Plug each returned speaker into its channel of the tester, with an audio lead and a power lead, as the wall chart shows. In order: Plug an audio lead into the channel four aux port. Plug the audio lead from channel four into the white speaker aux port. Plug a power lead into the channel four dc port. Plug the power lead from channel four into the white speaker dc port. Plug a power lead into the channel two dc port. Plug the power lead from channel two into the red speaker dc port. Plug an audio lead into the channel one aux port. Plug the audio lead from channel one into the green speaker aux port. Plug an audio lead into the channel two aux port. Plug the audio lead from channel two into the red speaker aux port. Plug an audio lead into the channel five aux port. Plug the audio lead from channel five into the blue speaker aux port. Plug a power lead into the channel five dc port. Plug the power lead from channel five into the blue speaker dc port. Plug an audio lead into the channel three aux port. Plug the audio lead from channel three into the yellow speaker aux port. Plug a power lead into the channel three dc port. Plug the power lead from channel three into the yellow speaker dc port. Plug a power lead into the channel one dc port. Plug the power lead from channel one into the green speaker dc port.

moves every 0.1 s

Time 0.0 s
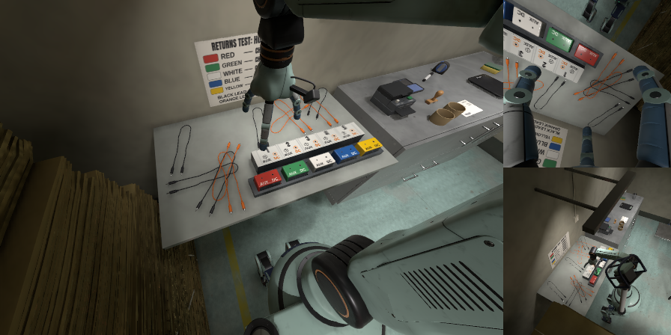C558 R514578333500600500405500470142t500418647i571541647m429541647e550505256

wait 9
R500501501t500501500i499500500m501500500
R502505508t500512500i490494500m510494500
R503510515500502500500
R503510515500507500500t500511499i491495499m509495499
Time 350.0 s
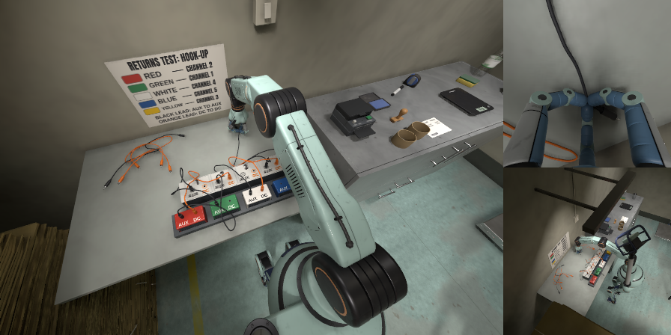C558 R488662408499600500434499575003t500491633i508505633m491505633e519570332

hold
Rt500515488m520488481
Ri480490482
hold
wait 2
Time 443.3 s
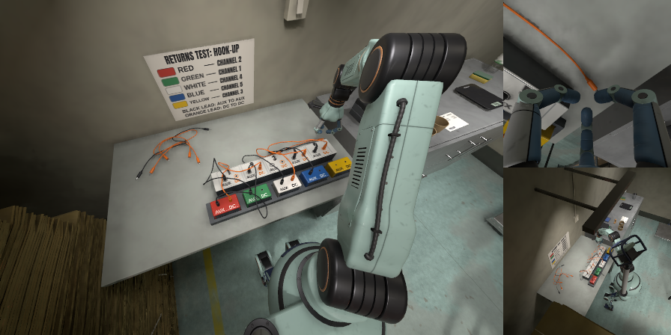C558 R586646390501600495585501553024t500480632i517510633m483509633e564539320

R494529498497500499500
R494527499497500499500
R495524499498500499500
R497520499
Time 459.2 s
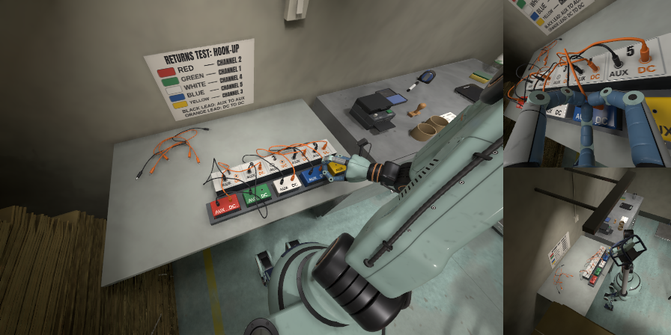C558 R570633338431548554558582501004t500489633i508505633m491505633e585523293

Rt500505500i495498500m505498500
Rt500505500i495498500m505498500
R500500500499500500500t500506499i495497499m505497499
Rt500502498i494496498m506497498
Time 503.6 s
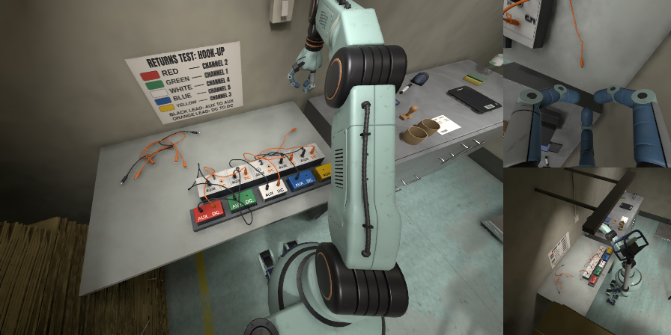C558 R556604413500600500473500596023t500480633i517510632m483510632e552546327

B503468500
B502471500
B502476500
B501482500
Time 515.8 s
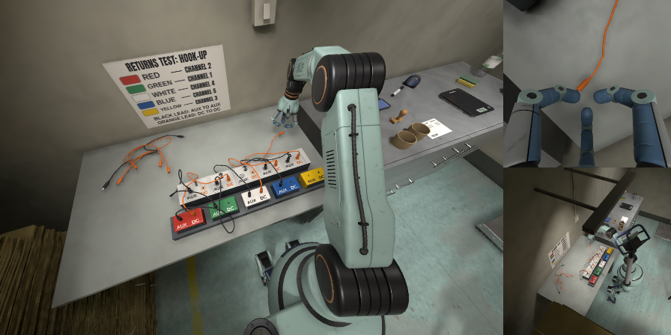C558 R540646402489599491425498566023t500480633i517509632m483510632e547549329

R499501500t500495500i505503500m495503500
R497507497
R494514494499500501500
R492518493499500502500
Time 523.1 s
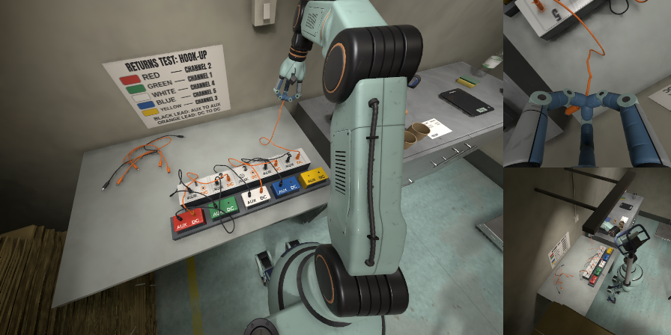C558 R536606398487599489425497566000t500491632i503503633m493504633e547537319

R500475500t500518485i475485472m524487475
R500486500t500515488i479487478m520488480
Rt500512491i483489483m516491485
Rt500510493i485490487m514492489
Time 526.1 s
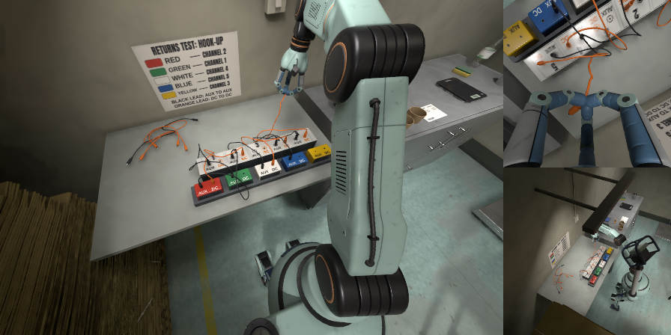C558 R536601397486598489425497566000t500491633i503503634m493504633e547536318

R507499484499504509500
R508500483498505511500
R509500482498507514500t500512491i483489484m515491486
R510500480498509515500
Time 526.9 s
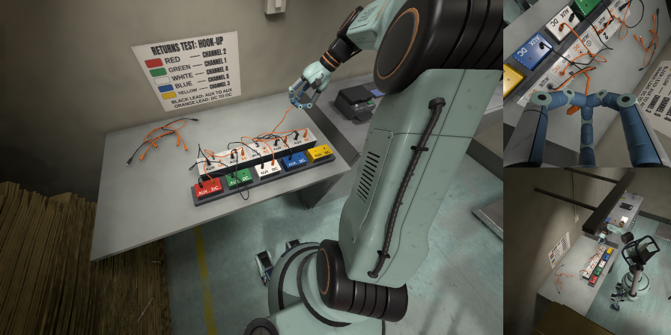C558 R542601382450586493446476581000t500491633i503503634m493504633e557523305

R509502480499513513500
R509502480499513513500
R508502480499513512500
R508503481499514511500t500515488
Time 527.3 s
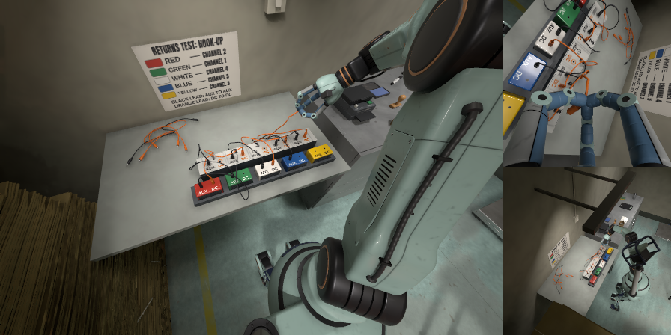C558 R545601373432573505472467590000t500491633i503503634m493504633e560519297

R507505481499514511500
R507505481498515511500
R507506482498515510500
R507507483499515509500
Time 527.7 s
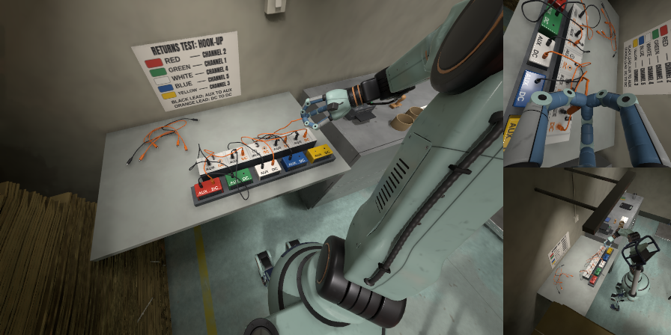C558 R548603365424561520498467594000t500491633i503503634m493504633e562515291

R506510484498516509500
R505513485497516509500
R503517488497515509500
R502519492497515509500
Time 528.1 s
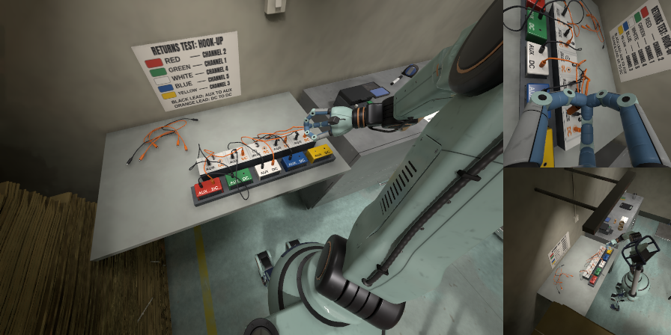C558 R550608360423552537525471592000t500491633i503503634m493504633e563514288

R502521494497516508500
R501521495497515507500
R500520496497513506500
R500518497497511505500
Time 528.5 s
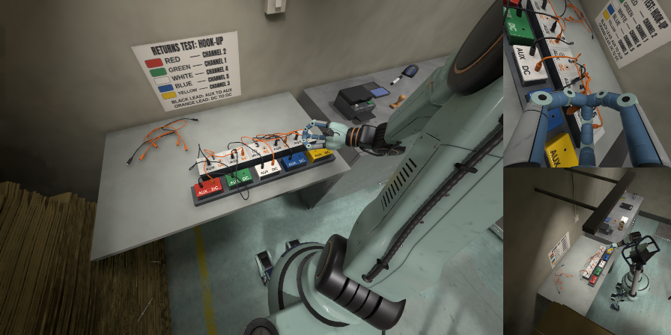C558 R550617358427545552548479585000t500492633i503503634m493504633e566516291

R500518498498507502500
R500519499
R500512500
R500504500
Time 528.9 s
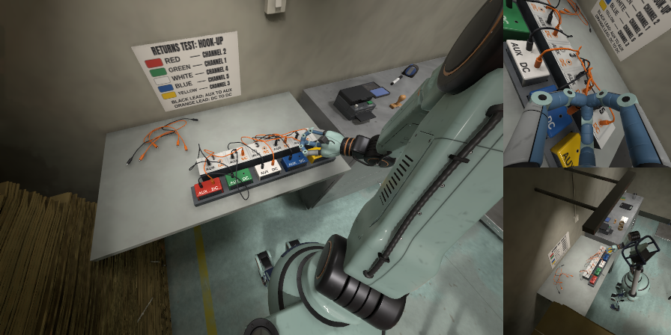C558 R551624358429544555553481583000t500492632i503503634m493504633e569519295

R500500500500500500500
hold
hold
hold
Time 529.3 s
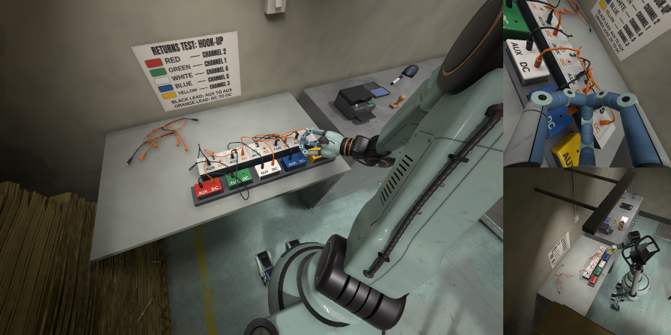C558 R551624358429544555553481583000t500492632i503503634m493504633e569519295

hold
R500499501t500514490i480488480m518489483
Rt500510493i484490486m514492488
hold
Ri484490485
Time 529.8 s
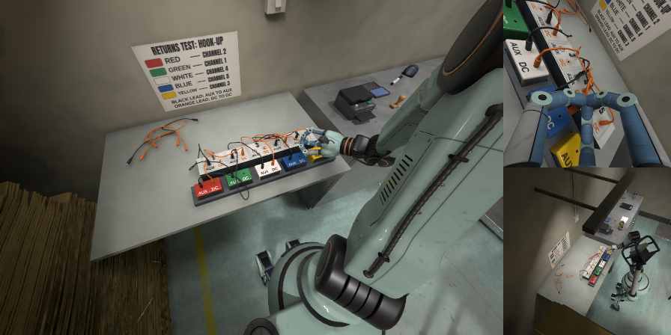C558 R551624358429544555553481583000t500491633i504503635m493504634e569519295

hold
R500502498
R501504494
R501507492
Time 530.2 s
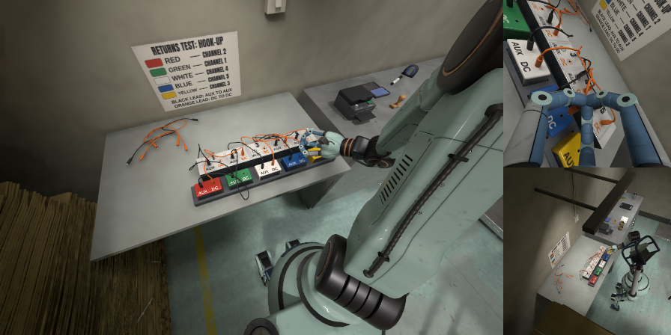C558 R551625357429544555553481583000t500491633i504503635m493504634e569519295

R501509493
R500510497
R500511501
R499511504
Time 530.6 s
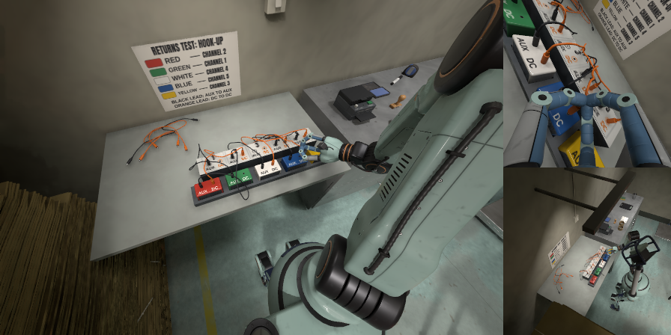C558 R551629355429544556553481583000t500491633i504503635m493504634e571521298

R499511505
R500509505
R500508504
R500506503
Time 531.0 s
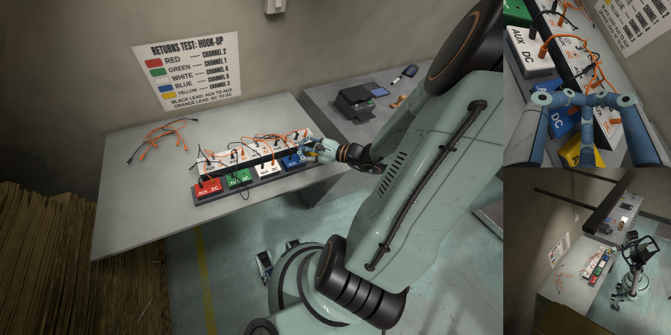C558 R551633357429544555553481583000t500491633i504503635m493504634e573524302

R499505502
R500504501499501501500t500512491i482489483m516491486
R503502500497502501500t500514490i480488480m518490483
R505501498496502502500t500515487i478486476m520488479
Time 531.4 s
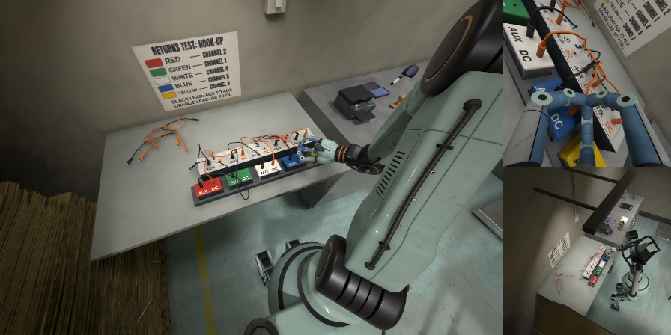C558 R551634358429544556554483582000t500491633i504503635m493504634e574525303

R505501497496502502500t500517486i476485473m523487476
R504501498496502502500t500519484i474484469m524486473
R504501498496502502500t500520482i472483466m526485470
R503501499
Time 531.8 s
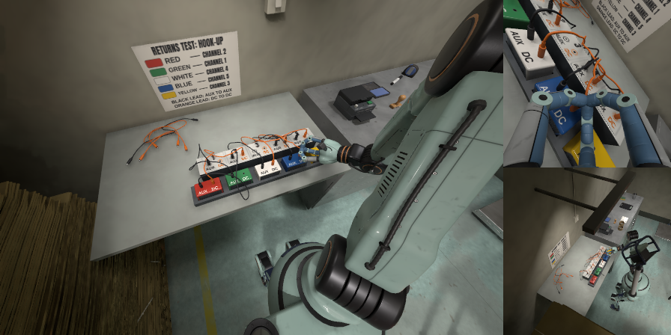C558 R553634357430545555557490581000t500492633i503503634m493504634e574525302

R502501499t500520482
hold
hold
hold
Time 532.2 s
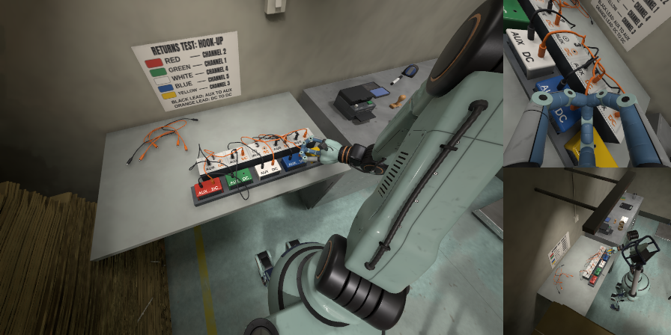C558 R553634357430545555558490581000t500492633i503503634m493504634e574525302

R500503500m526485469
R500505500
R500507500
R500507500
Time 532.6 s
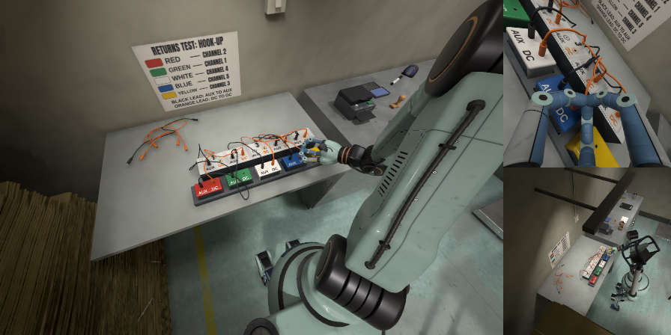C558 R553635357430545555558490581000t500492632i503503634m493504634e575526303

R501508501
R501509501
R500508501
R500508500499500500500
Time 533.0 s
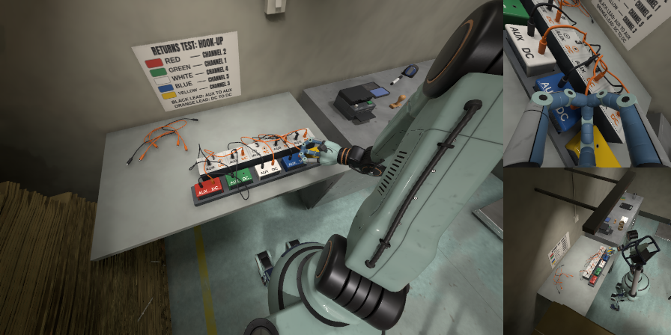C558 R554636357430545555558490581000t500492632i503503634m493504634e576527304

hold
hold
R500504500t500517485i476485471m523486474
R500501500t500503494i491494487m509495488
R499500500t500487499i513506496m490506497
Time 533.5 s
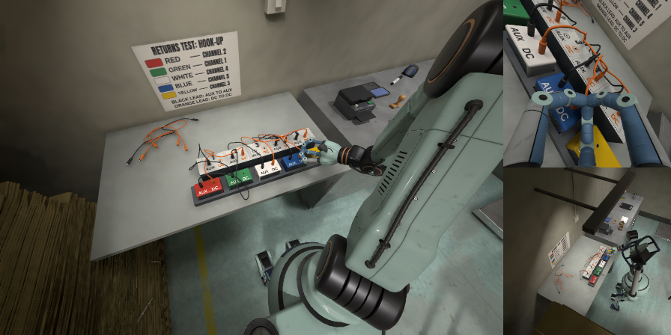C558 R554636357430545555558491581000t500492632i504503634m493504633e576526304

Rt500480502i521511498m482510499
Rt500478504i523513500m480511501
Rt500488502i514508502m488507502
Rt500497500i505503501
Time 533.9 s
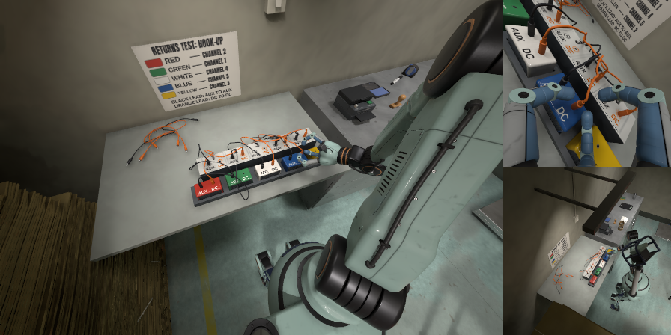C558 R553636357430545555558491581037t500472634i522513632m478513632e575526304

R501499500t500501499
R504495497
R508489494
R511481492t500501500
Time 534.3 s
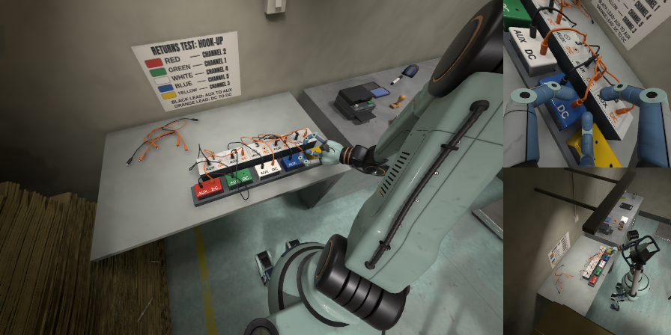C558 R555634356430545555558491581041t500471633i525514632m476514632e576525301

R512475491
R511468492
R509462494
R505460496500500500500
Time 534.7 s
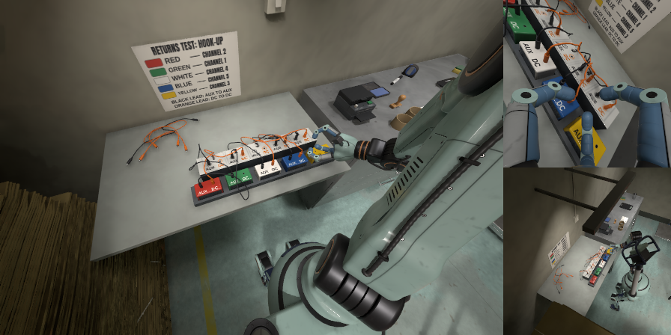C558 R559623352430546555558491581040t500472633i525514632m476514632e571517290

R502461499
R500466500
R500473500
R500485500
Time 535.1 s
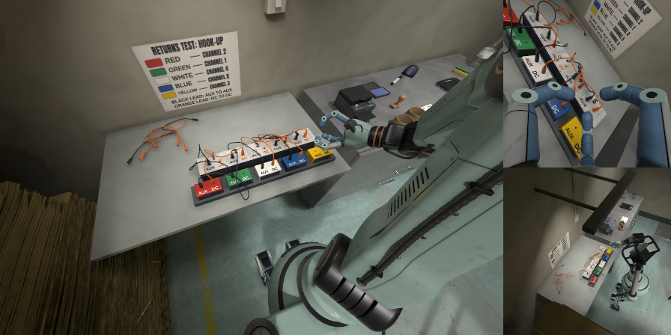C558 R560607352430546555558491581040t500472633i525514632m476514632e563511280

hold
hold
hold
hold
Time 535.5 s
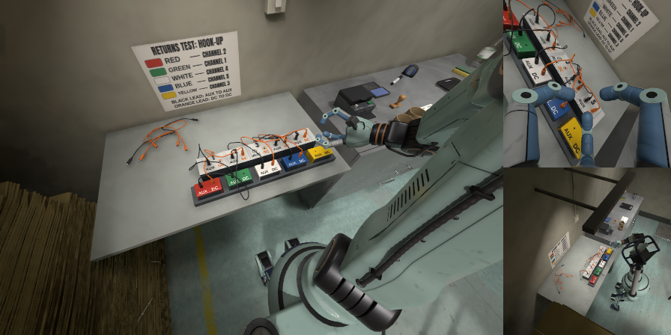C558 R560604352430546555558491581040t500472633i525514632m476514632e562511279

hold
B501502500
B502506500
B503511500
B505516500
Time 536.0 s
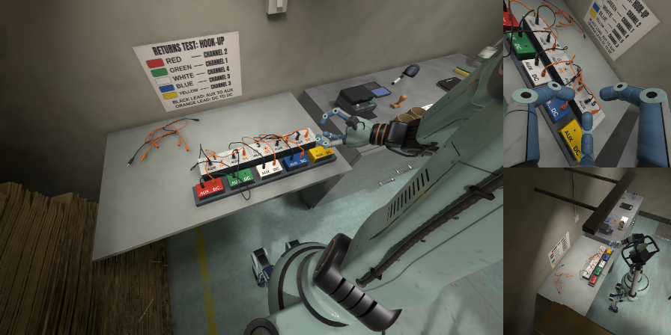C558 R560605352430545555558491581040t500472633i525514632m476514632e561511279

B506520500
B507523500
B508526500
R500500500 B509530500
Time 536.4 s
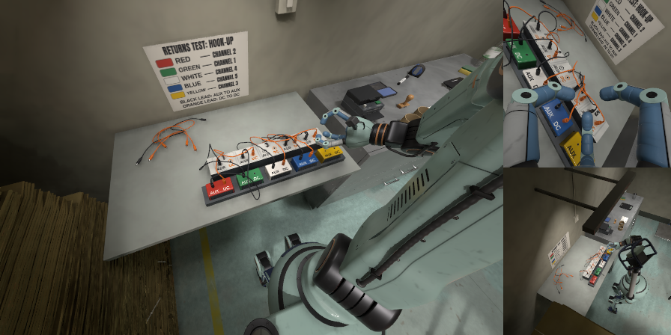C558 R560604352430545555558491581040t500472633i525514632m476514632e562511279

B509533500
B510535500
B511536500
B511537500
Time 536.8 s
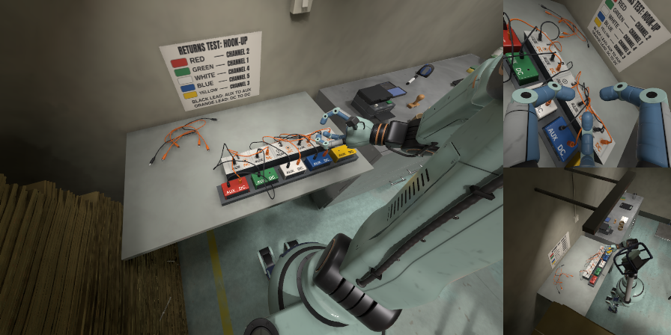C558 R560604352430545555558491581040t500472633i525514632m476514632e562511279

B511537500
B511537500
B511537500
B511537500
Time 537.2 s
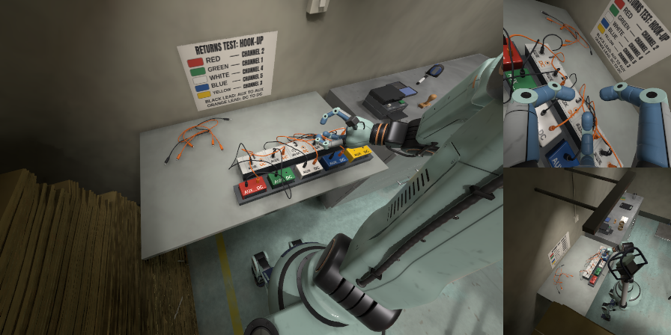C558 R560604352430546555558491581040t500472633i525514632m476514632e563511279

B511535500
B510532500
B509529500
B508527499
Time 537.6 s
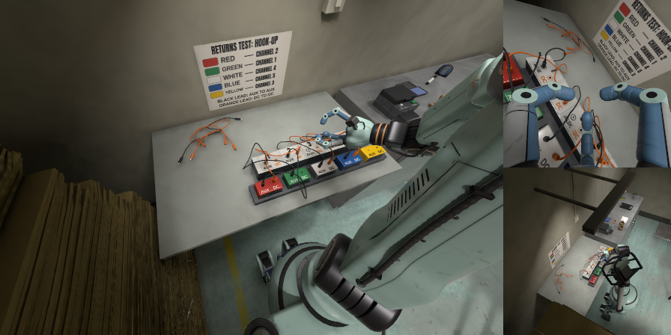C558 R560604352430546555558491581040t500472633i525514632m476514632e563511279

B507524499
B505520500
B504515501
B503510500
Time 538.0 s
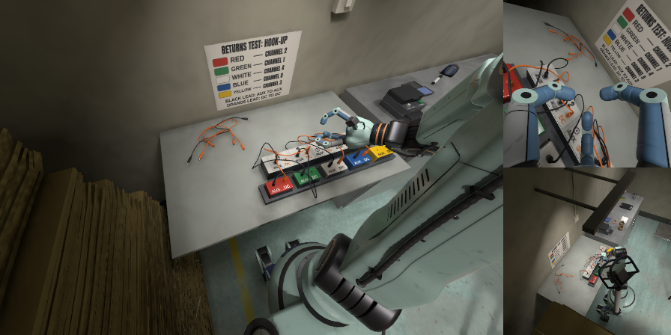C558 R560604352430546555558491581040t500472633i525514632m476514632e562511279

B502506500
hold
hold
hold
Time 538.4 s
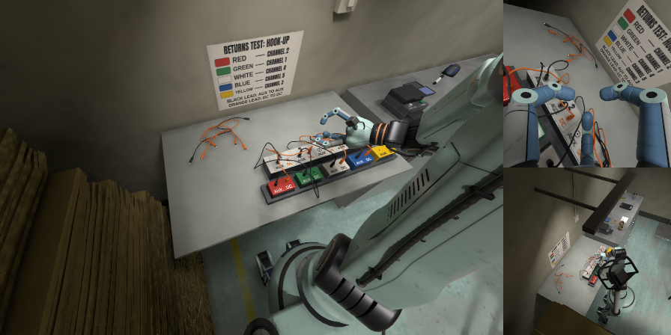C558 R560604352430546555558491581040t500472633i525514632m476514632e563511279

R492500501498499501500
R483500502496498501500
R479500502493496502500
R477499503489495502500
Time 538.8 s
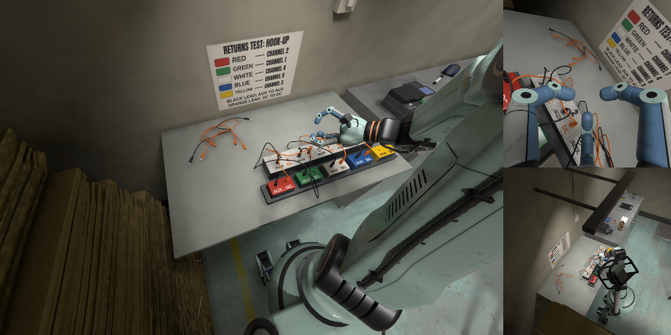C558 R555605352427547550555497583040t500472633i525514632m476514632e561511279

R474499504487494502500
R470499504485493502500
R467500504484493501500
R467500504484493500500
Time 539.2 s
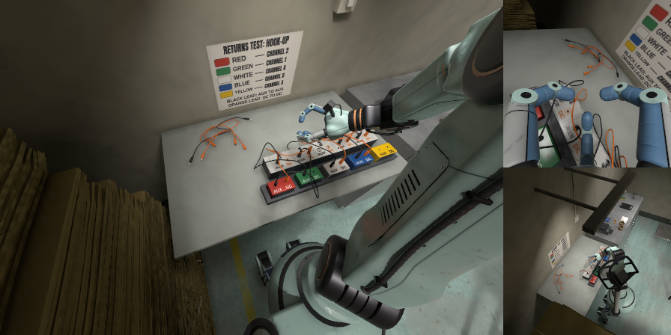C558 R544604353423553534548515587040t500472633i525514632m476514632e557511281

R465499504484493498500
R464499504484494497500
R463499504484495496500
R462499505484495494500
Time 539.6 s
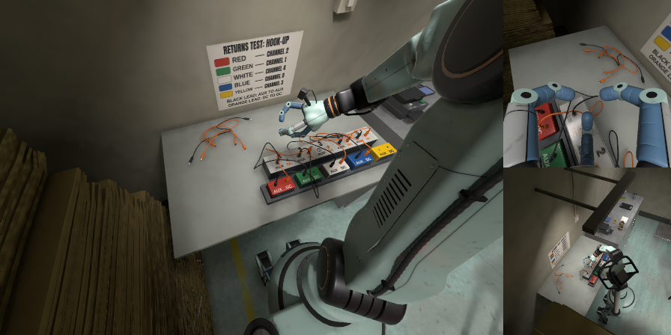C558 R528605354422562512540534585040t500472633i525514632m476514632e554512284

R460499505484496492500
R458500505485497491500
R456500505486498490500
R454500505487499489500
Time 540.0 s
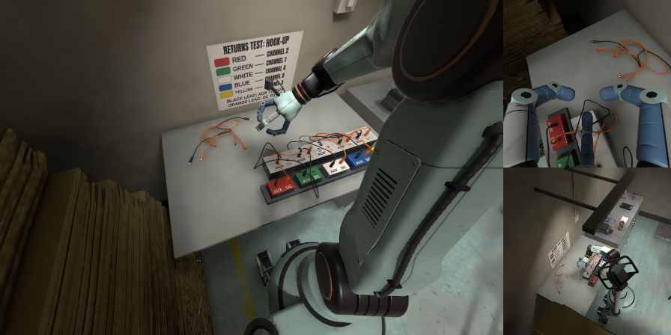C558 R508605356432573489542550576040t500472633i525514632m476514632e548514289

R453501504489501488500
R452501504490503486500
R451502504492505486500
R450502504493507486500
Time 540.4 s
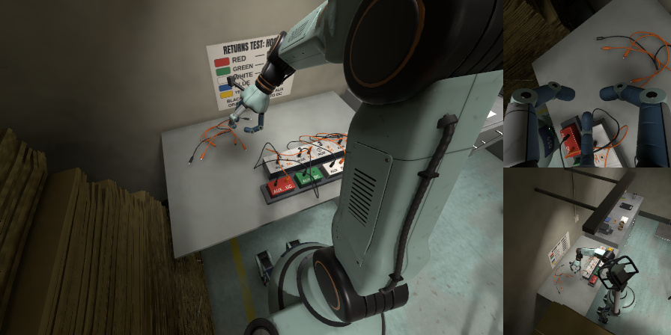C558 R491605358446582479552552568040t500472633i525514632m476514632e539518295

R450504504495509486500
R450505503497510486500
R452507503498512487500
R454508503499513488500
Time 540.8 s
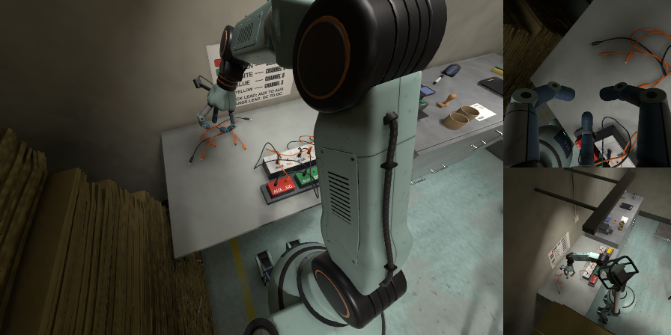C558 R468608360464591480573541554040t500472633i525514632m476514632e528524300

R455511503500514489500
R457513502502515489500
R459515502502515490500
R463517502503515492500
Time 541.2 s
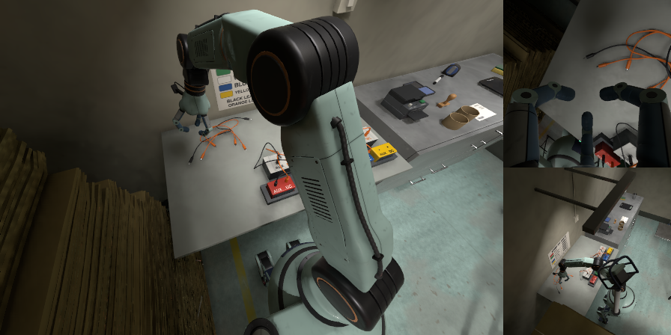C558 R452613361475596486587529539040t500472633i525514632m476514632e515532303

R470522502503516492500
R477526501502516492500
R484530500501516492500
R489531500502516491500
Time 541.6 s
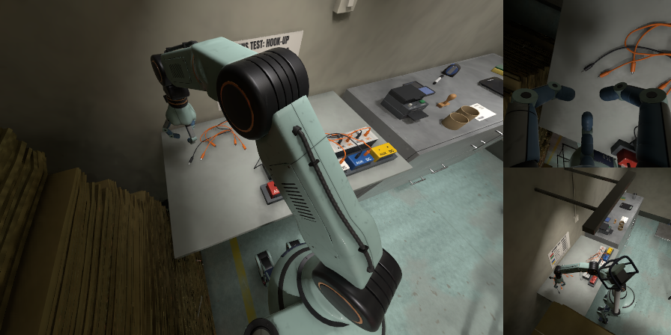C558 R439624362487599493598514515040t500472633i525514632m476514632e505540306

R492530500502515492500
R493529500503515493500
R494526500503513494500
R495523500503510495500
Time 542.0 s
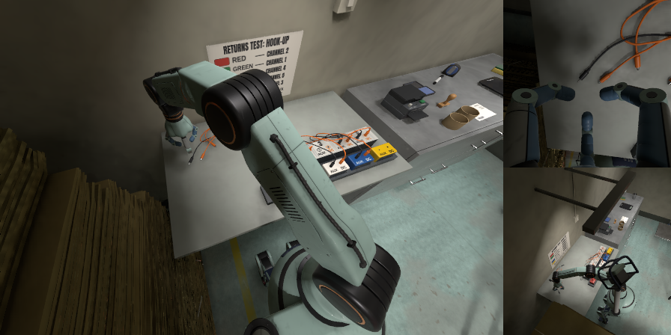C558 R436637363497600499600503494040t500472633i525514632m476514632e498548307

R497521500502506497500
R499519499
R500511500
R500503500500500500500
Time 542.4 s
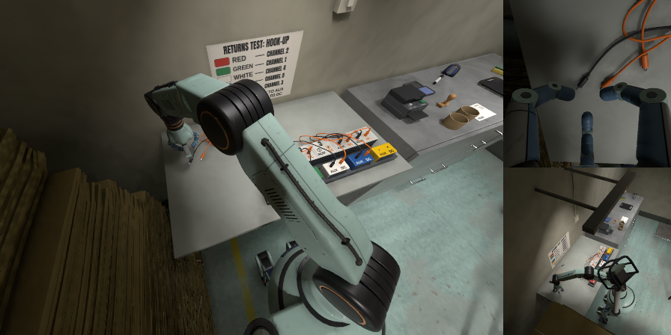C558 R436644363500600500599500489040t500472633i525514632m476514632e495552308

R500500500
hold
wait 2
R501507503t500505500i496498500m504498501
R501515506
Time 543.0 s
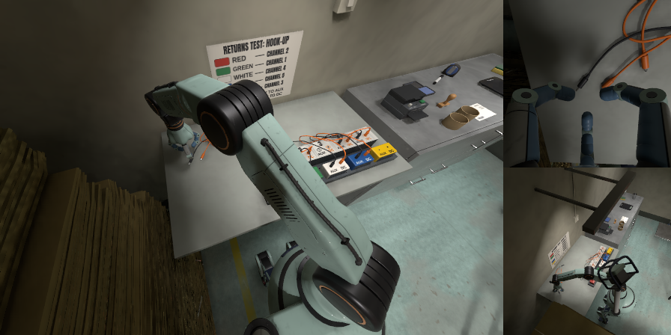C558 R436645363500600500599500488039t500473633i524514632m476514632e495553308

R501520509i496498500m504498500
R501521509t500503500i496498500m504497500
R501522508i496498500m504497500
R501521507t500499500i499499500m501499500
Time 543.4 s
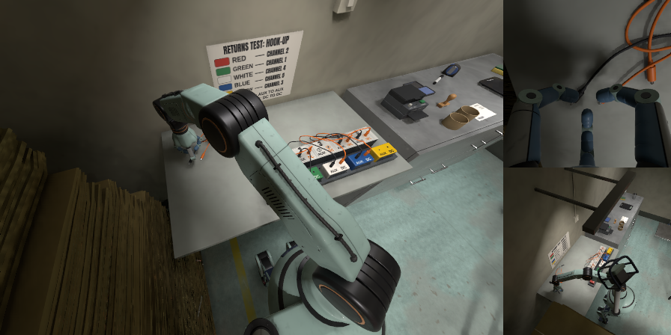C558 R436654367500600500599500489028t500478633i519511632m481511633e494559311

R501518505t500504497i493496496m507496495
R501514502t500502500i499499500m501500500
R500511500t500505497i492496495m508495495
R500508500t500498501i501501502m498501502
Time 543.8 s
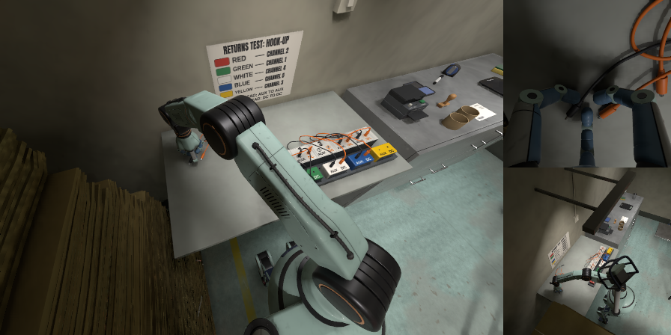C558 R437660368500600500599500488021t500481632i516509631m485509631e493563313

R500504500t500499501i502501502
hold
hold
Rt500505501i497498501m503498501
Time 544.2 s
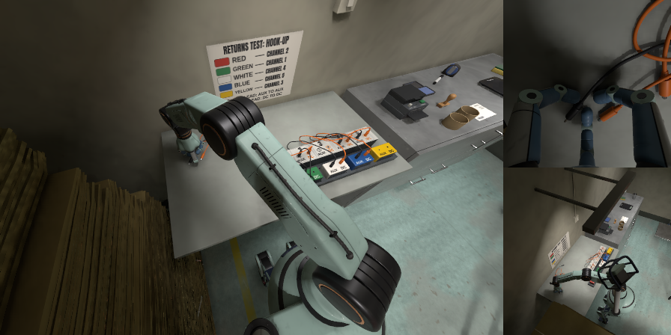C558 R436662368500600500599500488022t500480632i516509632m484509632e493563313

hold
Rt500505500i496498500
Rt500504500i496498500m504498500
Rt500504500i496498500m504498500
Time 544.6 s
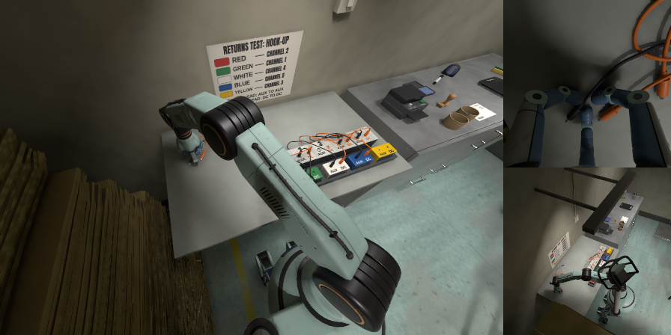C558 R436662368500600500599500488013t500486632i512507632m487507632e493563313

Rt500504500i496498500m504498500
Rt500504500i496498500m504498500
Rt500499500i496497500m504497500
Ri496497500m499500500
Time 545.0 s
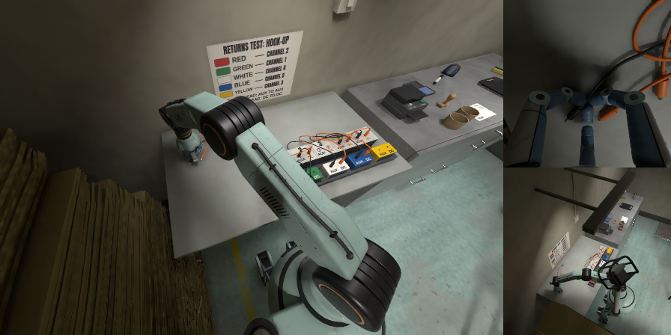C558 R436662368500600500599500488006t500488633i509506633m491506633e493563313

Ri495497500
R499502500i495497500
Ri495497500
Ri495497500
